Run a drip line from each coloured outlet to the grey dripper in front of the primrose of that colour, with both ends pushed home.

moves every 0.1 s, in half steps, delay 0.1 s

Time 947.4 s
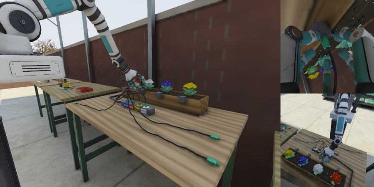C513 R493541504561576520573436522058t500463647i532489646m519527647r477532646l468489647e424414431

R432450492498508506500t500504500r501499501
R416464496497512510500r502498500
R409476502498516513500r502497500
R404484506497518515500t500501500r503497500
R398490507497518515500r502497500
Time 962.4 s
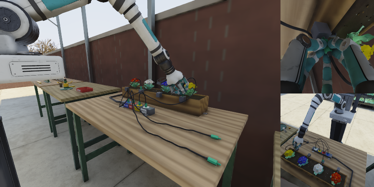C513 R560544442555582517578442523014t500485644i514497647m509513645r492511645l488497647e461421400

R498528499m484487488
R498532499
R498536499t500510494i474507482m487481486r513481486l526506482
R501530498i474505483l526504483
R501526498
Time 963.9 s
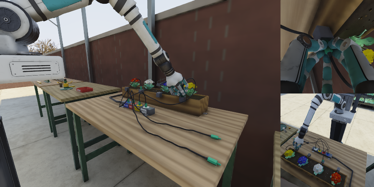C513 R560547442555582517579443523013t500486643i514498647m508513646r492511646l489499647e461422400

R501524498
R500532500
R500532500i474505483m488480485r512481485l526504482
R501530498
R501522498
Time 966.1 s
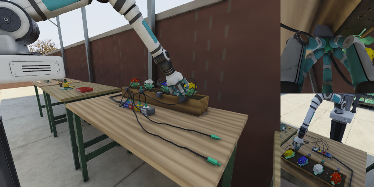C513 R559544442552584516580445523031t500476644i522495646m513520646r487518645l481495646e460420400

R478462489495498516500t500489502m506507501r494508501
R476454485493496520500t500496501i505498501
R477460473492488521500
R481470459492480521500t500501500r499501500l499499500
R486480448493474520500
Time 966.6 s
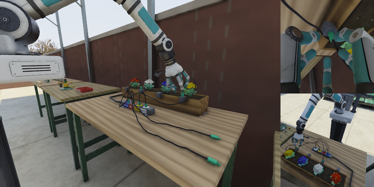C513 R553535435535592514586462534050t500466647i531490647m519527647r481526646l469490646e457413395

R490488443493472517500t500501500
R492494440492470514500
R492496440492468514500
R493500438491466513500
R495502436490466510500
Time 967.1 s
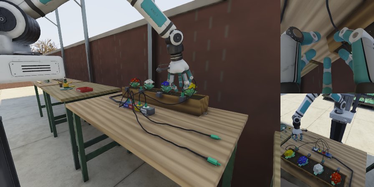C513 R550533419517597515576477561050t500467647i531490647m519527647r481527646l469490646e460413387

R496504435490466510500
R496506435490466510500
R495508436488466509500
R496506435490464507500
R496510435491464506500
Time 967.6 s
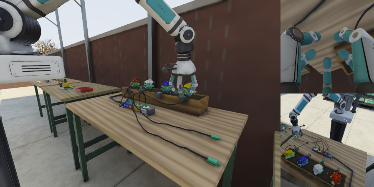C513 R549536401505599509553490584050t500467647i531490647m519527647r481527646l469490646e463416380

R496512435489466504500
R497514436490464503500
R497514436490464503500
R499518434492464501500
R500520436493464500500
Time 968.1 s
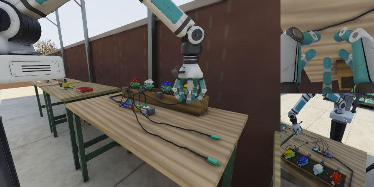C513 R549540383499600501521499598050t500467647i531490647m519527647r481527646l469490646e466419374

R500522436493464500500
R502524437493462500500
R503526435496462499500
R503528435498464499500
R503530438498464499500
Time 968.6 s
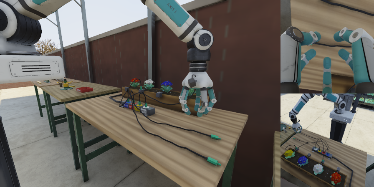C513 R550548364500600497485503599050t500467647i531490647m519527647r481527646l469490646e469423366

R505534439498464499500
R506534438498462499500
R506536438500462500500
R506538438500464500500
R505538439501464498500
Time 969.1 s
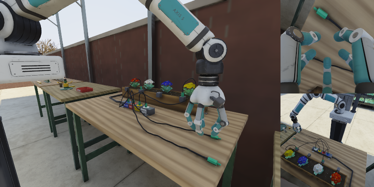C513 R553558347501600497451503587050t500467647i531490647m519527647r481527646l469490646e473432358

R504540444500464497500
R502544450498466499500
R502544467498476499500
R499540487500486497500
R497524498
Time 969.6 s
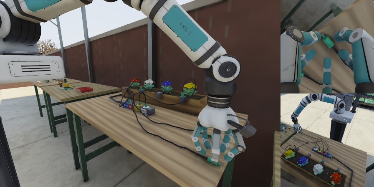C513 R554571336502600498430503571050t500467647i531490647m519527647r481527646l469490646e476442352

R497506500
R497498500498500499500
R497498500
Rt500493500i496501500m503503500r497503500l503501501
Rt500491501i497501501
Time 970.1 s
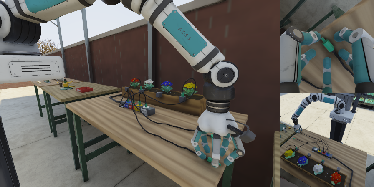C513 R554572336503600497430504571052t500466647i531490647m519527647r480527646l469490647e476443352

Rt500491501m503503500r497504500
Rt500491501i497501501m502503500l503501501
Rt500491500i497501500r499502500l503501500
Rt500492500i497501500l503501500
Rt500492499i497501500l503501500
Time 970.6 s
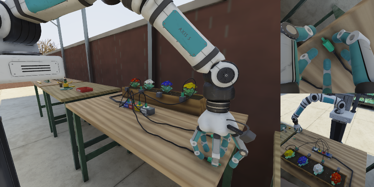C513 R554572336503600497430504571068t500451647i527492648m523531647r477531647l473491648e476443352

Rt500492499i497501500l503501500
Rt500492499i497501500l503501500
Ri497501500l503501500
Ri497501500l503501500
Ri497501500l503501500
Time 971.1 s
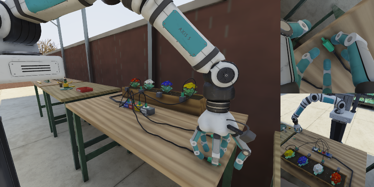C513 R554572336503600497430504571075t500441646i523493648m523531647r477531647l477493648e476443352

Ri497501500l503501500
Ri497501500l503501500
Ri497501500l503501500
Ri497501500l503501500
R497496500i497501500l503501500
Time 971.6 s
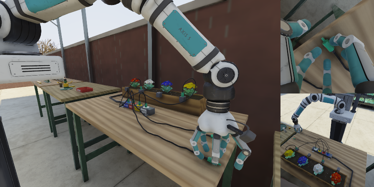C513 R554572336503600497430504571075t500441646i519494648m523531647r477531647l481494648e476443352

Ri497501500l503501500
Ri497501500l503501500
Ri497501500l503501500
Ri497501500l503501500
R495502504i497501500l503501500
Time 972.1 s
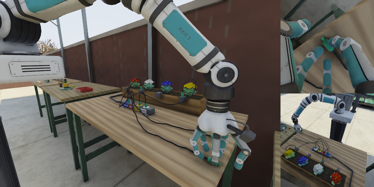C513 R554572336503600497430504571075t500441646i515496648m523531647r477531647l485495648e476443352

R488514509i497501500l503501500
R486520512i496501499l503501500
R488516509i495501498l504501499
R492510504i495501498l505501498
R492510504l505502498
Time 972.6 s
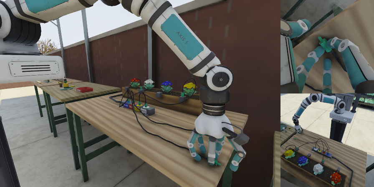C513 R552575338504600497430505571075t500441646i512496648m523531647r477531647l487496649e476443352

Ri496501499
R492510504l504501498
Ri496502498
Rl503502499
hold
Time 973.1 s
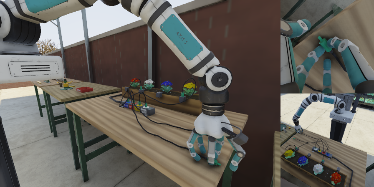C513 R552575338504600497430505571075t500441646i513495649m523531647r477531647l488495648e476443353

R493510502
hold
R495506504500500500500t500503500m498498500r501498500l505501497
R495506504495500496500t500505500m497496500r503496500
R494504505490500490500i495502498
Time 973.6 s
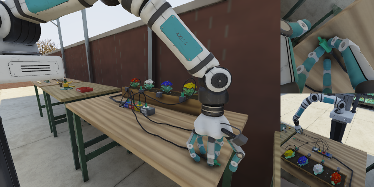C513 R552576338505600495430507571071t500443646i514496649m522530647r478530647l487496649e476443353

R494500505485500484500t500505500m497496500r503496500l505501498
R493496502481500481500t500505500m497496500r503496500
R493496502480500480500t500505500m497497500
R495496504480500480500t500505500m497497500r503497500
R495496504481500481500t500505500m497497500r503497500
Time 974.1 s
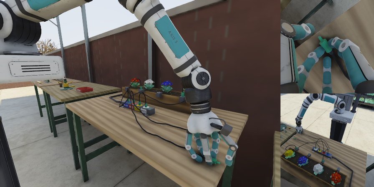C513 R551575338521595479433530568057t500451646i514497649m518524646r482524646l486497649e474436358

R496498502483500483500t500505500m498497500r503497500
R496498502485500484500t500505500m498497500r502497500
R497498500485500484500t500505501m498497501r502497501l505500498
R497498500482500484500t500505500r502497501
R496500502480500483500t500505500m498497501r502497501
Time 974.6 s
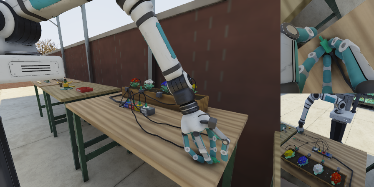C513 R551574339535587464439550561044t500458647i514497649m514519646r486519646l486497649e474434363

R496500502480500480500t500506499m497497500r503497500
R497500500478500476500t500506500m497497500r503497500
R497500500475500474500t500505500m497497500r503497500
R496496502473500473500t500505500m497497500r503497500
R497494500473500473500t500505500m497497500r500501500
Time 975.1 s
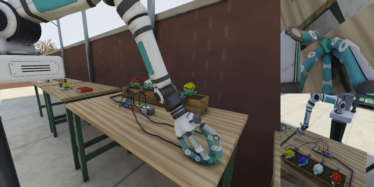C513 R551574339552568448452574548031t500466647i514497649m511515647r489514647l487496649e476439370

R497494500476500475500t500505500m500501500
R497494500481500479500t500505500
R497494500488500489500t500505500
Rt500505500
Rt500505500
